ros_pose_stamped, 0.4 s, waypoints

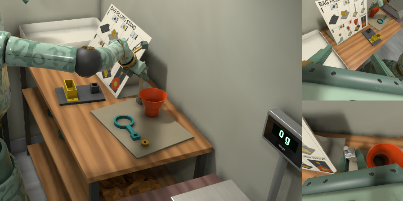R 665 -44 130, 60 28 -76, 43 -90 1, 20. L 309 448 308, 59 -50 -63, -67 -74 -4, 110. Camera 103 -1533 1003, 32 79 -52, 94 -33 8
right_pose: {position: {x: 0.6646, y: -0.0443, z: 0.1301}, orientation: {x: -0.914, y: -0.205, z: -0.342, w: 0.074}}
right_gripper: {position: 0.0198}
left_pose: {position: {x: 0.3086, y: 0.4477, z: 0.3084}, orientation: {x: 0.839, y: -0.335, z: 0.407, w: 0.135}}
left_gripper: {position: 0.1100}

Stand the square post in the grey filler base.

right_pose: {position: {x: 0.6651, y: -0.0439, z: 0.1405}, orientation: {x: -0.914, y: -0.205, z: -0.343, w: 0.074}}
right_gripper: {position: 0.0000}
left_pose: {position: {x: 0.3084, y: 0.4474, z: 0.3085}, orientation: {x: 0.840, y: -0.331, z: 0.408, w: 0.134}}
